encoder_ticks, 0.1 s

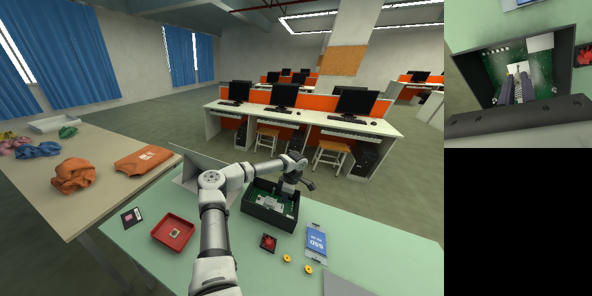R joints -22 89 90 83 91 90 47, 789 -201 101, 0 0 -100, -95 32 0, 14. Torso joints 655. Base. Camera 259 15 671, 85 14 -51, 16 -99 0
1802,3056,3073,2997,3086,3068,2582,14,655,0,0,2048

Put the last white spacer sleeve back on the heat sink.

1802,3052,3077,2998,3090,3063,2578,9,655,0,0,2048
